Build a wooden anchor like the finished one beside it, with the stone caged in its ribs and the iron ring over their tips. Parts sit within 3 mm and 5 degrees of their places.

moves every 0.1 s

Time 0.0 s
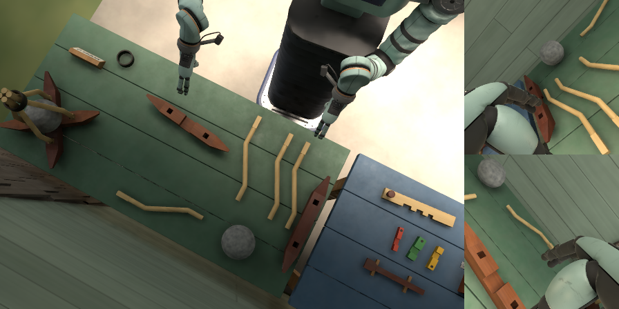C580 R466776357500600500462500407081t513490603i518589604m503590605e469760447 L569780324500600500538500593081t513510603i518411604m503411605e621788374

R501498501 L501499501
R502491499500498499500 L499494495498502500500e503497488
R504480497500495496500 L497488485496505500500e509493469
R506468494500492493500 L494482474494508499500e515485451
R507458491501489491500 L491476465492511498500e521474437
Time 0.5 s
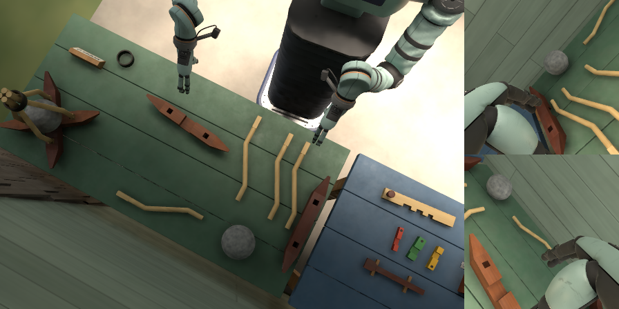C580 R468766355508600501472503404081t513490603i518589604m503590605e466755444 L566774315502600493546506588081t513510603i518411604m503411605e625784362

R508453490501488490500 L490472461491513499500e525464435
R508453491500488489500 L490471460491514499500e520463446
R507459494500490490500 L490471460491513499500
R505469496500492493500 L490470461490513499500
R503481498500495496500 L490470461490514499500
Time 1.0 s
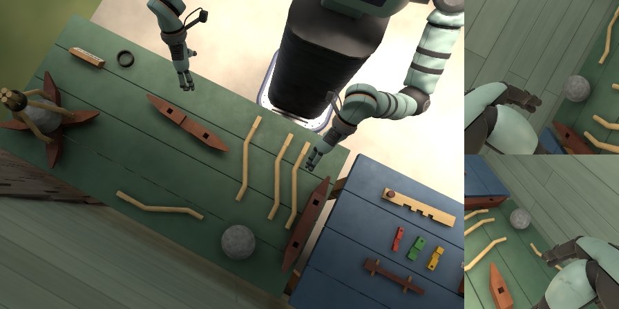C580 R471745351524597505491507401081t513490603i518589604m503590605e460740435 L560759292502597475567517572081t513510603i518411604m503411605e633766335

R502491500 L490471460490514499500
L490471460490514499500
L490471460490514499500
L490471459489514499500
L490471460489514499500
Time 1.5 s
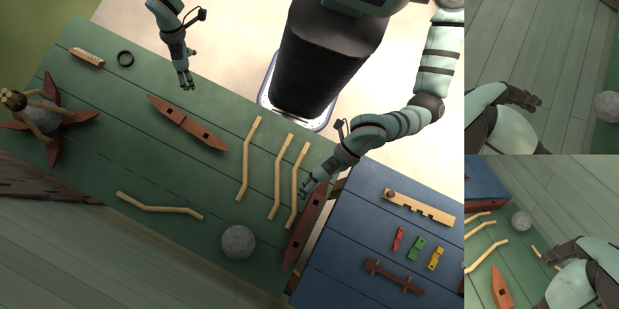C580 R471744350524597505492507401081t513490603i518589604m503590605e459738434 L553744268496591459584525548081t513510603i518411604m503410605e632748324

L490472460490513499500
L490472460490513499500
L490472461489514499500
L490473462490513499500
L492477467491511499500
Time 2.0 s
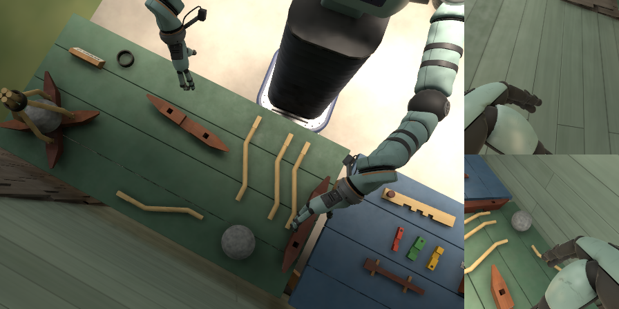C580 R471744350524597505492507401081t513490603i518589604m503590605e459739434 L546729246487583446593529521081t513510603i518411604m503410605e624729319

L494482476493508499500
L497489486495505500500
hold
L502498500
hold
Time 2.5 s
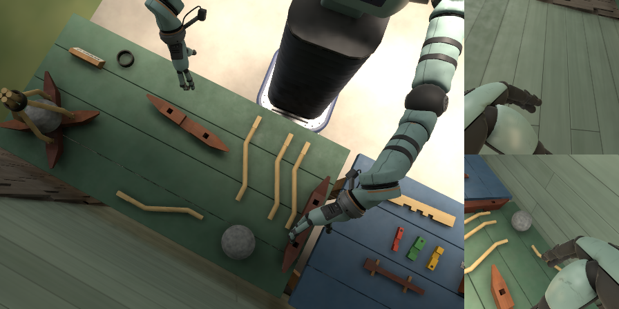C580 R471744350524597505492507401081t513490603i518589604m503590605e459739434 L545725240483580442595529513081t513510603i518411604m503410605e619720319

hold
hold
hold
R503498501 L502498503
L503498503
L503498502
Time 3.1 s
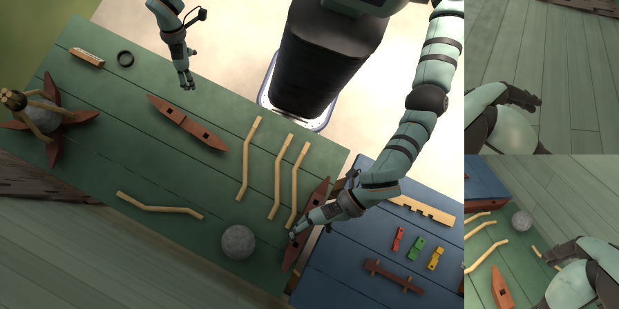C580 R471744350524597505492507401081t513490603i518589604m503590605e459738434 L545725240484580442595529513081t513510603i518411604m503410605e619721319

hold
hold
hold
R501501501e499499501 L502501501
R501505501e496496505 L502506501e497507500
R502510500e495496507 L502512501e497514499
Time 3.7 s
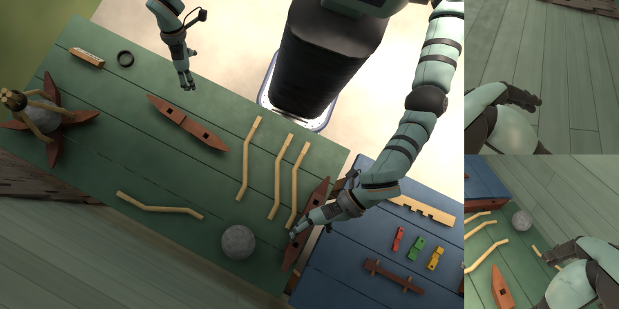C580 R471746351524597505492507401081t513490603i518589604m503590605e458737436 L545727240483580442595529513081t513510603i518411604m503410605e619723319

R502515500e495500507 L502516501e498519498
R501519500e496503507 L502520500500500500500e499522497
R501519500e496506505 L501520500e500522496
R501517501e497509503 L501518501e500522495
R501516501e497510502 L502517501500500500500e500522496
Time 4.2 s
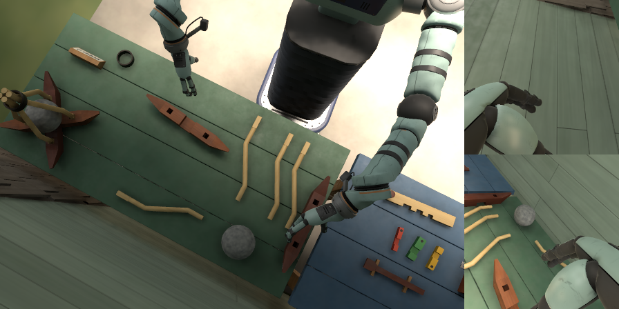C580 R471756350524597505492507401081t513490603i518589604m503590605e456740440 L545738240484580442595529513081t513510603i518411604m503410605e619735317

R502515501e497509501 L502515501e499521496
R502516501e497510501 L502516501e500522495
R501518501500500499500e497511500 L502518501e500523495
R501516500e498511500 L502516501e500522495
R501514501e498510499 L502515501e500520495
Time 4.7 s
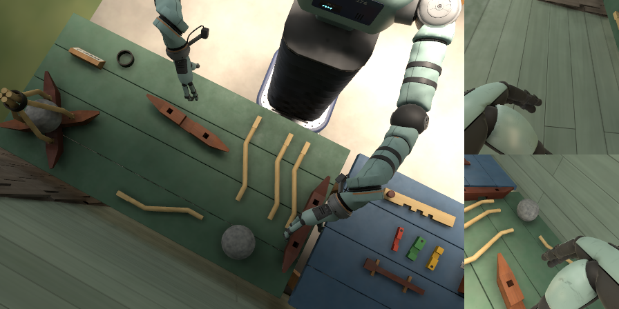C580 R471767350525597505492508401081t513490603i518589604m503590605e455745441 L545748240484580442595529514081t513510603i518411604m503410605e620749315

R501514501e498510500 L502514501501500500500e500519495
R502517501e498511499 L502516501e500522494
R502519501e498513499 L501520501e500526493
R501520501e498513500 L501521500e501527493
R501518501e498512500 L502518500e501526493
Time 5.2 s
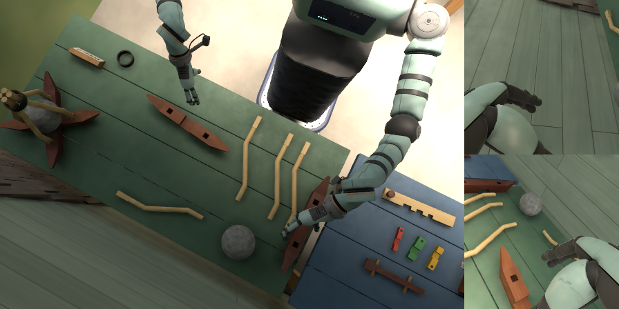C580 R471778350525597505492508401081t513490603i518589604m503590605e454751442 L545760240484581443595529514081t513510603i518411604m503410605e621762311

R501517501e498511499 L502518501e501526493
R501518501501500500500e499511499 L501519502e501526493
R501519502e499511499 L501518501e501525493
R501518501e499512500 L502517501e501525492
R502517501e499514500 L502517501e501525492
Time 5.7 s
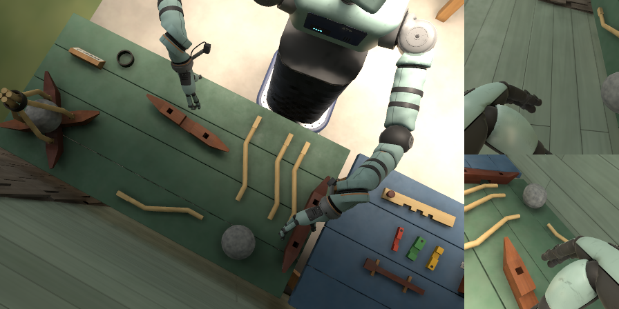C580 R471790350525597506492508401081t513490603i518589604m503590605e454757443 L545771240484581443595529514081t513510603i518411604m503410605e623777307

R502517501e499516499 L501518501e501525492
R502517502e499520499 L502517501e501524491
R502518502e498525498 L502517501e501525491
R501518502e498528498 L501517502e501525491
R501515502499500500500e498529497 L502514502499500500500e502523490
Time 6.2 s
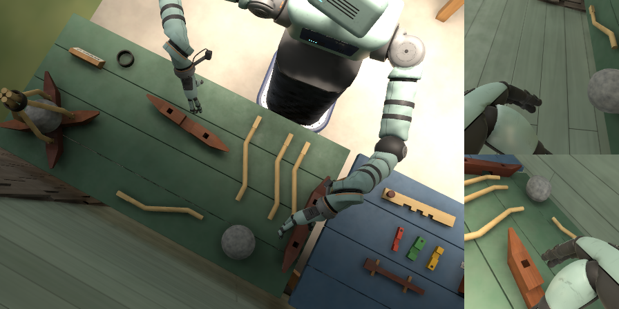C580 R471799350525597506492508401081t513490603i518589604m503590605e453770443 L545781240484581443595529514081t513510603i518411604m503410605e624791302

R502510502e498527496 L502509502e501520489
R502505502e498518496 L502503502e501512492
R502500502 L502499502e501503496
R502497503 L502496502e501498500
R502499503500500501500 L502499502
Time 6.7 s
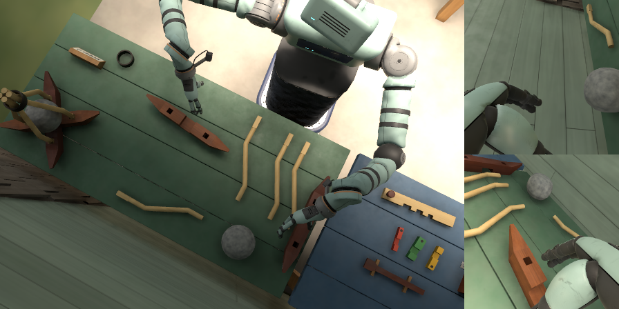C580 R471803350525597505492507401081t513490603i518589604m503590605e452779442 L545784240484580442595529513081t513510603i518411604m503410605e626796298

hold
hold
hold
B504506497
B512517491
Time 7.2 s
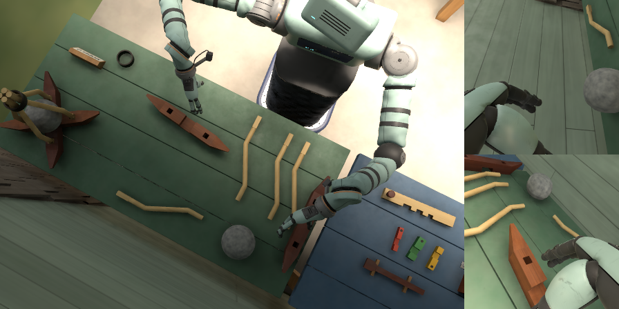C580 R471803350524597505491507401081t513490603i518589604m503590605e453779442 L545784240484580442595528513081t513510603i518411604m503410605e626796297

L504501498500500501500 B521529484
B528537479
B531541477
B529539479
B523532483
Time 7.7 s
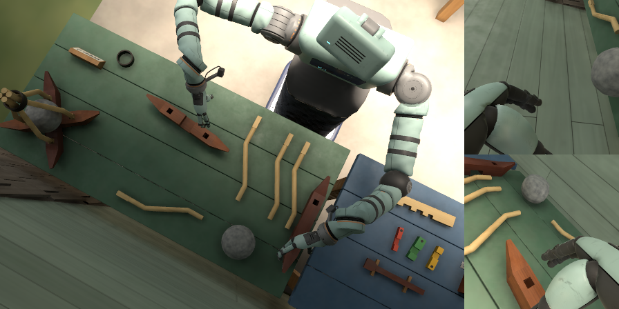C580 R480804337524597504484508402081t513490603i518589604m503590605e467778431 L545785221479580444595529506081t513510603i518411604m503410605e629797274

B515520488
B506508495
hold
hold
hold
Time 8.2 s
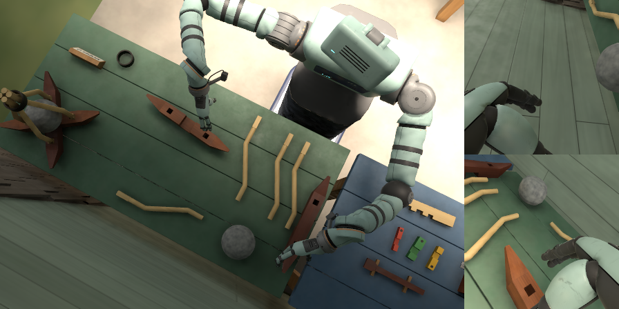C580 R481803336524597502482507402081t513490603i518589604m503590605e471779428 L543784219478580444596529504081t513510603i518411604m503410605e629796268

hold
hold
hold
hold
hold
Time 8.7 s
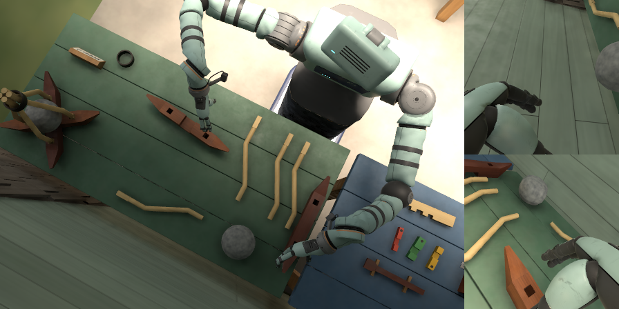C580 R481804335524597503482507402081t513490603i518589604m503590605e471779428 L543785218478580444596529504081t513510603i518411604m503410605e629796268

hold
L506502508500504500500t500497501i500503501m500503500
L511505517500508499500t500492501i500509501m500509500
L518509526499512498500t500488501i500511501m500512500
L523513531499515496500t500493501i500504501m500502500
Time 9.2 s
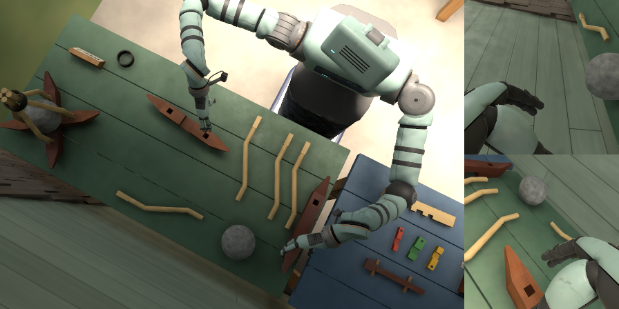C580 R481804335525597503482507402081t513490603i518589604m503590605e471779428 L547787225473580446596528493072t513503605i518419606m503418605e635800268

L522517528502515494500t500487501i500508501m500504500
R501498501 L518521523506513492500t500498500i500503500m500504500
L514522518509511490500t500499499i500501499m500505500
L511520514511510489500t500502499i500499499
L509518511512509489500t500492500i500503500m500503500
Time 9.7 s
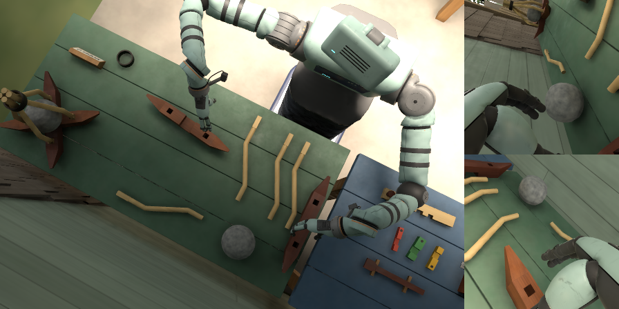C580 R481803335524597503482507402081t513490603i518589604m503590605e471779428 L556799237475589462595515473062t513497605i518423606m504423605e644803268

L509517509512508489500t501479499i500513500m500508499
L508516508512508490500t500501500i500500499m500501500
L507516508512508490500i500497499m500498500
L507515507512507490500
L507515506512507490500i500497500
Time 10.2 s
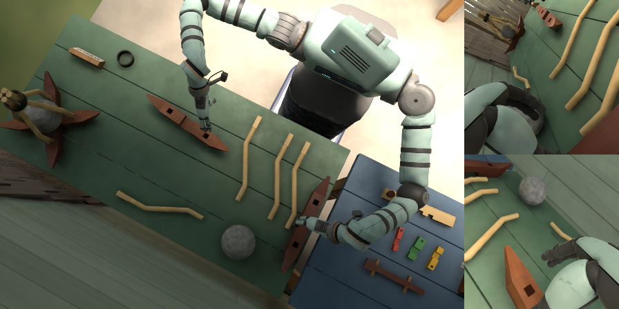C580 R481803335524597503482507402081t513490603i518589604m503590605e471779428 L560809242490599486592504461057t513495605i518425605m504425605e642799267

L507518506511506491500
L507522506509505493500
L505523504505503496500t500501500
L502521501
L501512501
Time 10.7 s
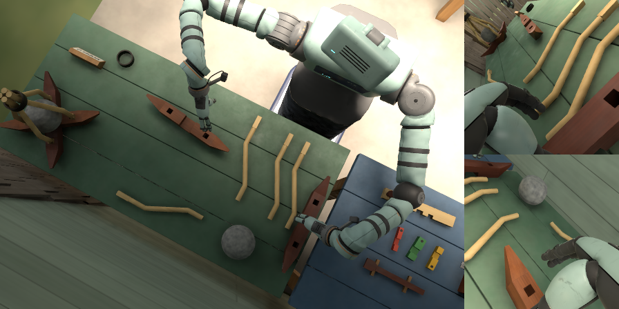C580 R481803335524597503482507402081t513490603i518589604m503590605e471779428 L563821245500600500589500454061t513497605i518424605m504424605e640801268

L501502501500500500500
hold
hold
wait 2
L502499500
L501498500
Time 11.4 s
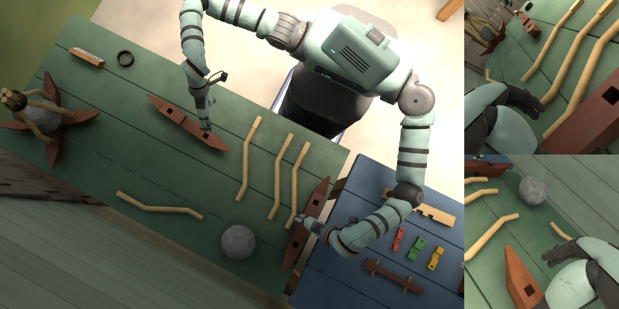C580 R481804335524597503482507402081t513490603i518589604m503590605e471779428 L563822245500600500589500454061t513498605i518424605m504424605e640802268

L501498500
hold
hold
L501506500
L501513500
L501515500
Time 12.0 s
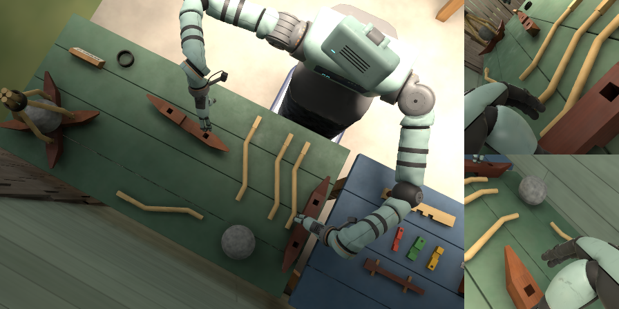C580 R481803335524597503482507402081t513490603i518589604m503590605e471779428 L563824244500600500589500454061t513498605i518424605m504424605e640803268

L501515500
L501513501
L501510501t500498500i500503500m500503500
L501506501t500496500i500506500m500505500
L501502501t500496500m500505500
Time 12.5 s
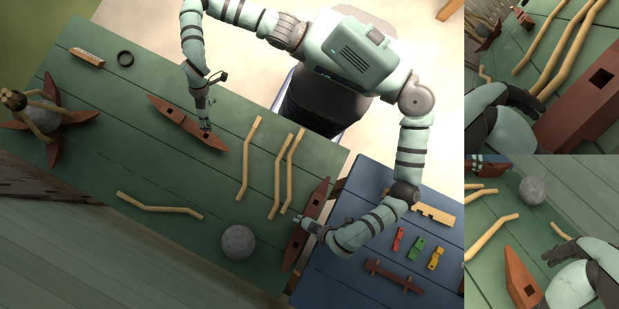C580 R481803335524597503482507402081t513490603i518589604m503590605e471779428 L562832244500600500589500454057t513496605i518426605m504426605e640807270

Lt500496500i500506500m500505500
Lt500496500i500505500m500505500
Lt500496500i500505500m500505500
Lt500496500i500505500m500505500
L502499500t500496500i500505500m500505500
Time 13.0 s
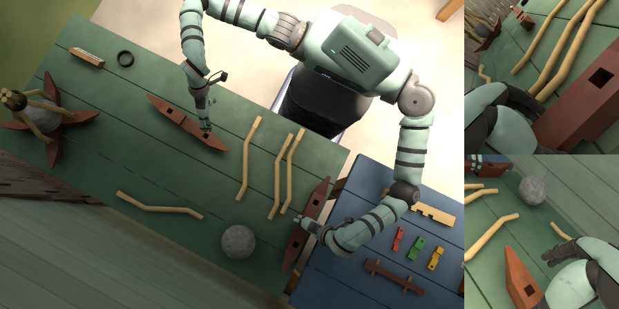C580 R481804335524597503482507402081t513490603i518589604m503590605e471779428 L562833244500600500589500454046t513491605i518433605m504433605e640808270

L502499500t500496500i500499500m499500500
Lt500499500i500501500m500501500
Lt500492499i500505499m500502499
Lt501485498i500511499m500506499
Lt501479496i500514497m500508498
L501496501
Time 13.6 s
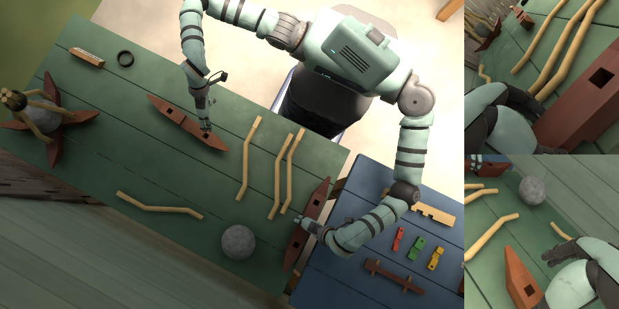C580 R481804335524597503482507402081t513490603i518589604m503590605e471779428 L563833244500600500589500454040t513488604i518436605m503435605e640808270

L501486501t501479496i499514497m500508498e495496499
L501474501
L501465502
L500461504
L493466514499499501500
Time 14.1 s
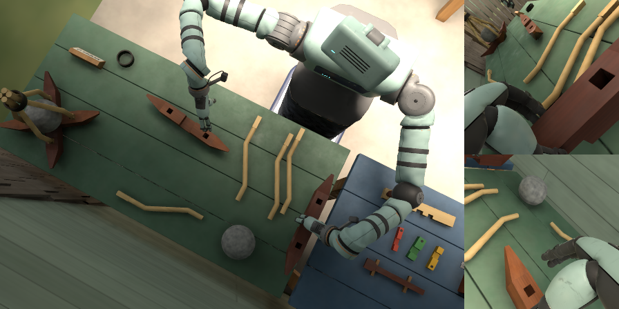C580 R481803335524597503482507402081t513490603i518589604m503590605e471779428 L562818245500600500589500454040t513488605i517436605m503436605e640801268

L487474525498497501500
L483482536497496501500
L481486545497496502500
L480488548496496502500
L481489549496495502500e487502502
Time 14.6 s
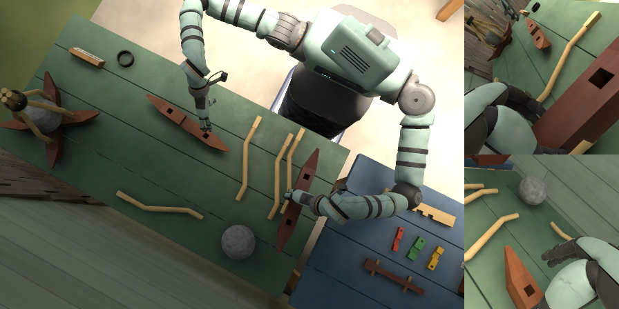C580 R481803335524597503482507402081t513490603i518589604m503590605e471779428 L551811267498600492592499461040t513488605i517436605m503436605e638799267

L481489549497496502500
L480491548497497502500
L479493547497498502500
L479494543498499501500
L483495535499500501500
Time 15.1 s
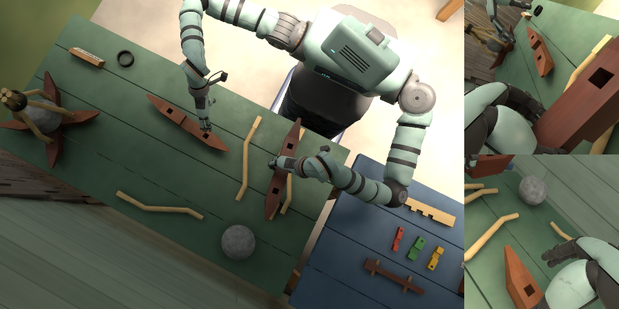C580 R481804335524597503482507402081t513490603i518589604m503590605e471778428 L540808290497599487594499466040t513488605i517436605m503436605e625796269

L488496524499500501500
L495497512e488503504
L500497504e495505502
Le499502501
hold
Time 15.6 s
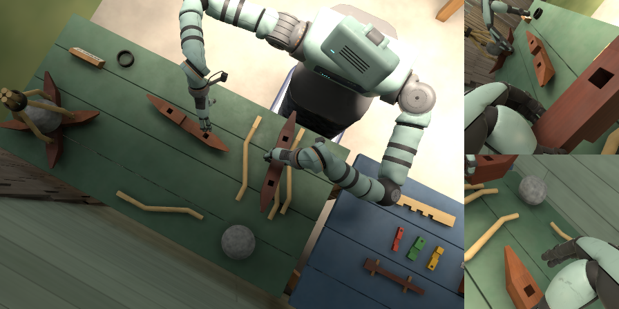C580 R481803335524597503482507402081t513490603i518589604m503590605e471779428 L536808297496599486594499466040t513488605i517436605m503436605e620796270

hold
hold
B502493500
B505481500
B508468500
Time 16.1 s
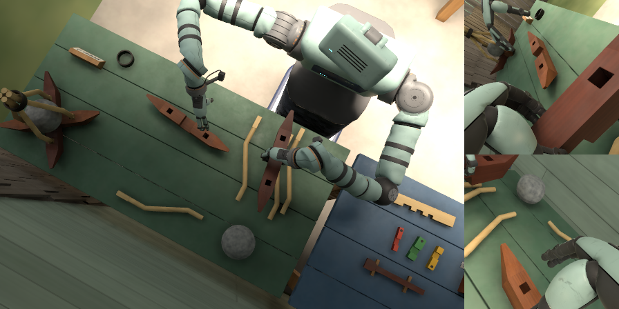C580 R479803335524597503482507402081t513490603i518589604m503590605e467778429 L534808297495599486594500466040t513488605i517436605m503436605e617796271

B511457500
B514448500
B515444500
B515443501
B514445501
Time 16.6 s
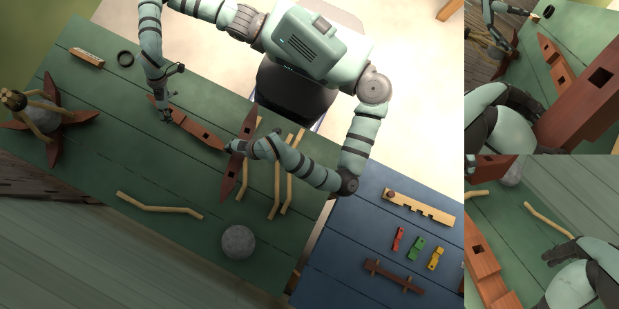C580 R445804343525597503482507402081t513490603i518589604m503590605e439778435 L501808305496599486594499466040t513488605i517436605m503436605e588796278

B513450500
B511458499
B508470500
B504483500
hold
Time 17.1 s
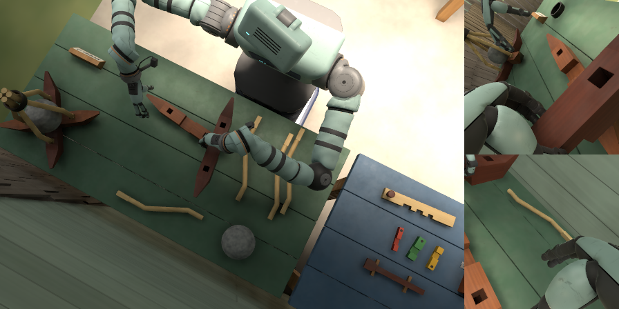C580 R427804347525597503482507402081t513490603i518589604m503590605e418778440 L483808309496599486594499466040t513488605i517436605m503436605e569796282

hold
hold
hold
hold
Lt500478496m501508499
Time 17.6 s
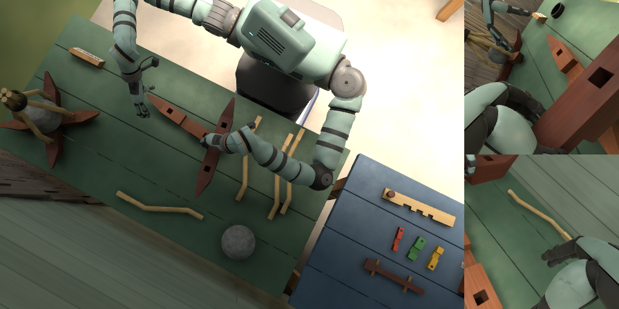C580 R428804347525597503482507402081t513490603i518589604m503590605e419779440 L484808309496599486594499466040t513488605i517436605m503436605e568796282

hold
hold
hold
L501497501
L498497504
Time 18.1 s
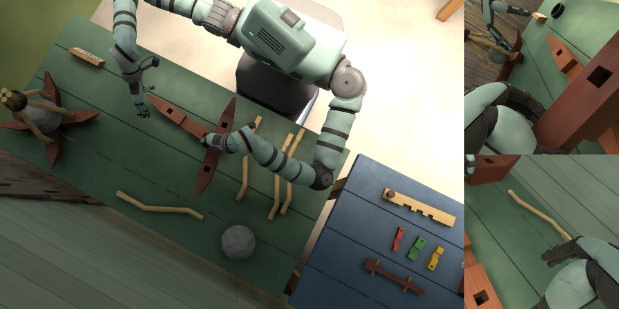C580 R428804347524597503482507402081t513490603i518589604m503590605e419778440 L484808309496599486594499466040t512488605i517436605m504435606e568796282

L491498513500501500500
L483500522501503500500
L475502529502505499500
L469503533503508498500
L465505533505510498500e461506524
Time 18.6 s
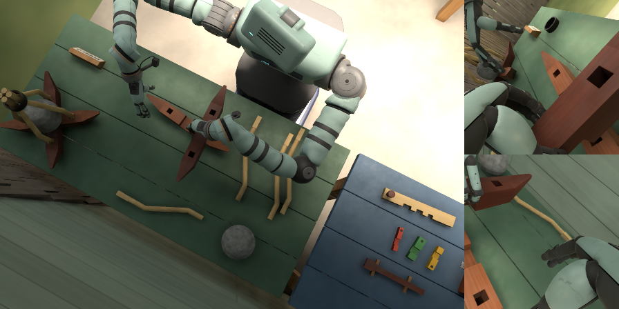C580 R428804347524597503482507402081t513490603i518589604m503590605e419778440 L472810321497599489591498458040t512488605i517436605m504435606e555795288

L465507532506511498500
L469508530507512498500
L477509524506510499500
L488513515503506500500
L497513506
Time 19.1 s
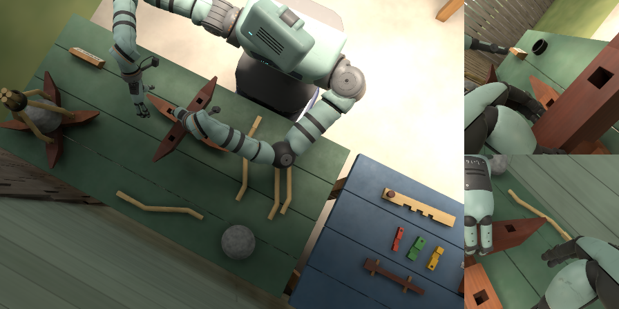C580 R428804347524597503482507402081t513490603i518589604m503590605e419778440 L457818335501600500582499442040t512488605i517436605m504435606e540799300

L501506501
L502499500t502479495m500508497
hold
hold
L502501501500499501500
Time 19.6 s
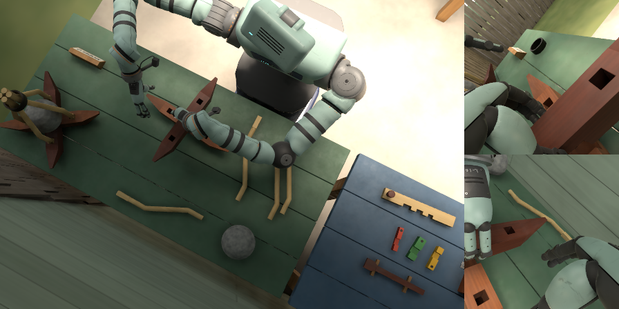C580 R428804347524597503482507402081t513490603i518589604m503590605e419778440 L457820335500600500582500443040t512488604i517436605m503435605e540801301

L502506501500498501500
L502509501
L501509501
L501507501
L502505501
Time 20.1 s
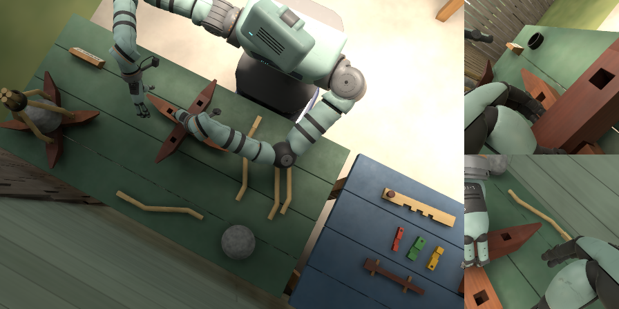C580 R428804347524597503482507402081t513490603i518589604m503590605e419778440 L457825335499600500583500444040t512488604i517436605m503436605e542805301

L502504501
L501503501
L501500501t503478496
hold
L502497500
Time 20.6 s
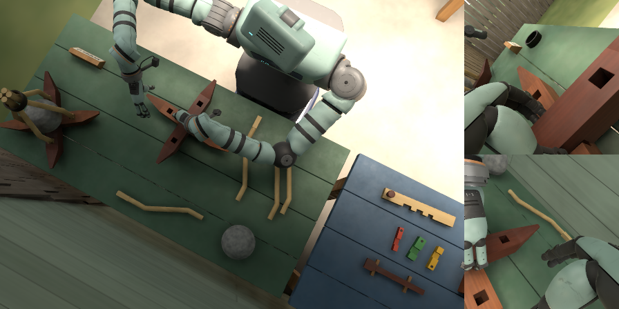C580 R428804347524597503482507402081t513490603i518589604m503590605e419778440 L457828336499600500583500444040t513488604i517436605m503436605e542806302

hold
Lt501481496i500512498m500507498
L501499501500499500500t500484498i500510499m500506499
L501502501t500489499i500507499m500504499
Lt500496500i500502500m500501500
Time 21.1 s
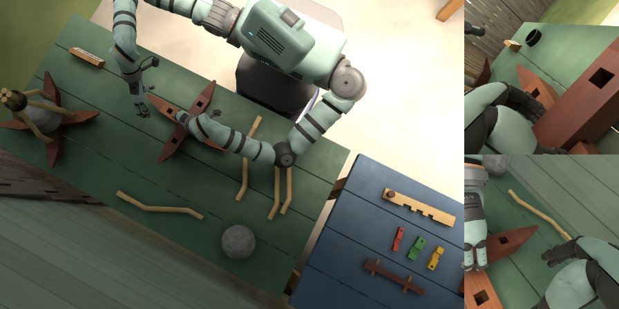C580 R428804347524597503482507402081t513490603i518589604m503590605e419778440 L457829336499600500583500444040t513489605i518436605m503435605e542807302

L502498500t501500500i500500499m500499500
L502498500t500501500i500499500
Lt500504500i500496500m500496500
Lt499507500i500491501m500492500
Li500492500
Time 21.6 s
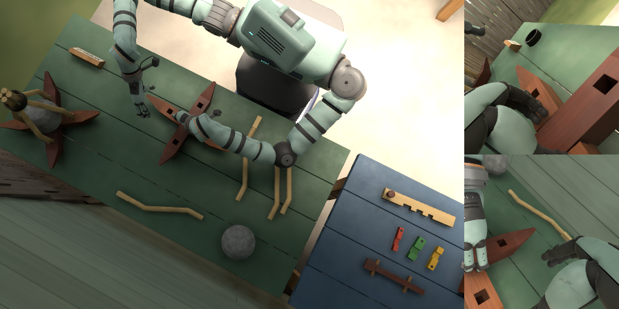C580 R428804347524597503482507402081t513490603i518589604m503590605e419778440 L457829335499600500583500444050t513493605i518430606m503430605e542807302

hold
Lt500501500
hold
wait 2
L495498490
L487497479
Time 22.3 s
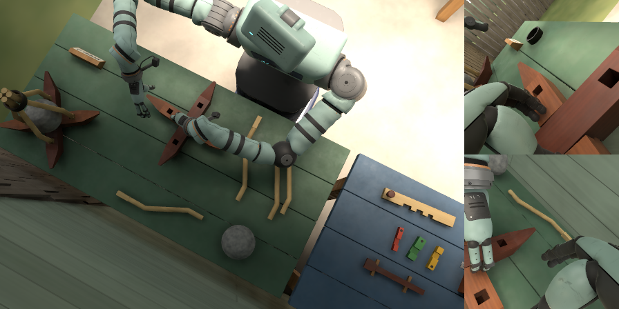C580 R429804347524597503482507402081t513490603i518589604m503590605e419778440 L456829334500600500583500444055t513495605i518427605m503427605e542807302

L483497472
L481498469
L483502472
L487507477
L490510482
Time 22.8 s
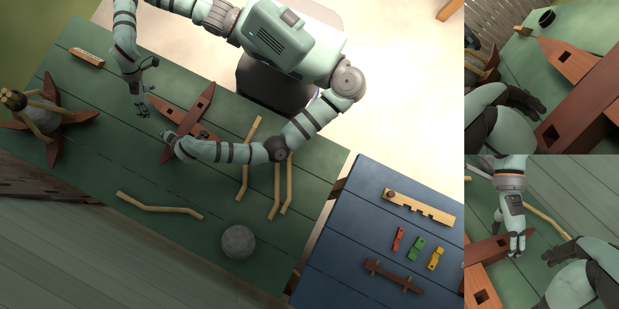C580 R428804347524597503482507402081t513490603i518589604m503590605e419778440 L446831319500600500583500444055t513495605i518427605m503427605e536801306

L492510485
L496505492
L500500498
hold
hold
hold
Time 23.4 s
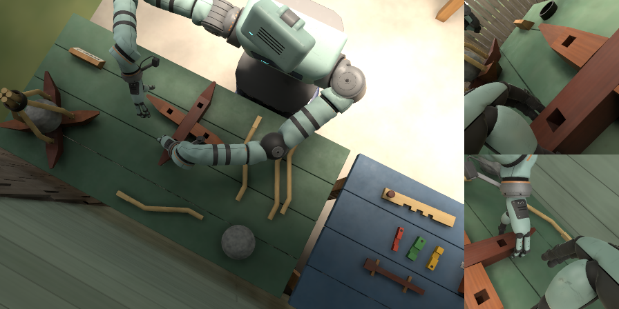C580 R429804347524597503482507402081t513490603i518589604m503590605e419778440 L444834314499600500583500444055t513495605i518427605m503427605e534800308

L500498502e497495501
L498498503e496492502
L498498503e496493503
L499498503e497494503
hold
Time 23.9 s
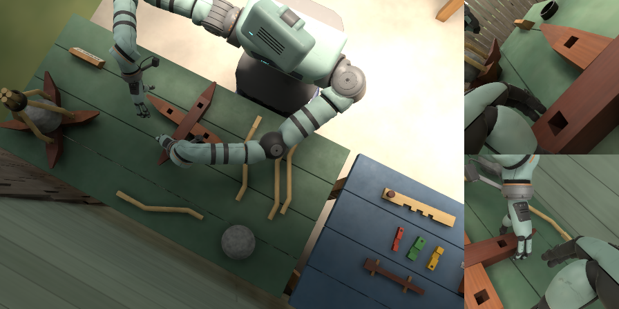C580 R428804347524597503482507402081t513490603i518589604m503590605e419778440 L442834315499600500583500444056t513496605i518427605m503427605e533797308

hold
L503498499t500498500
L505498498
L505498499t500499500
hold
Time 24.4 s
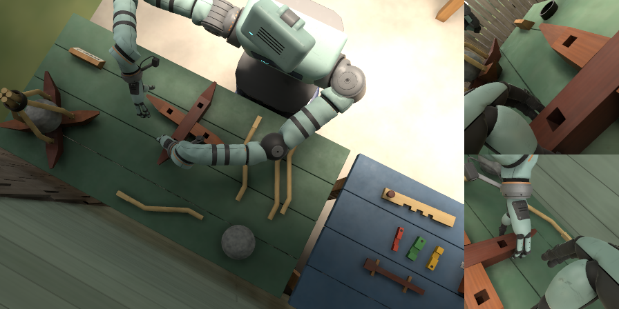C580 R428804347524597503482507402081t513490603i518589604m503590605e419778440 L443834315499600500583500445055t513494605i518427605m503427605e533798307

hold
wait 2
L502485501
L502470501
L501461500
R501499500t500502501i500498501m500497500 L500456500500499501500t500498500i500503500m500502500
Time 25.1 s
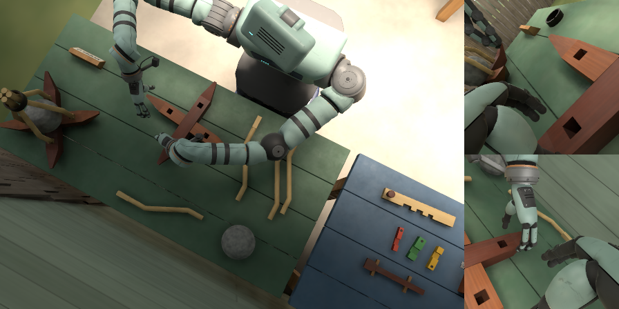C580 R428803347524597503482507402081t513490603i518589604m503590605e419778440 L443824315499600500583500444055t513494605i518427605m503427605e533792306

R496507494497500499500t500508501i500492501m500492500 L498452499499497504500t500497500m500501500
R492515487493500498500t500511501i500489501m500488500 L496450498499494506500t500495500i500504500m500502500
R492522477488500497500t500512500i500488500m500488500 L494448497499492507500t500499500i500501500m500501500
R496526468485501496500t500512500i500489500m500488500e495530486 L493447496498492508500
R504521461486501493500i500496500m500497500e494535477 L494446495498491509500i500499500
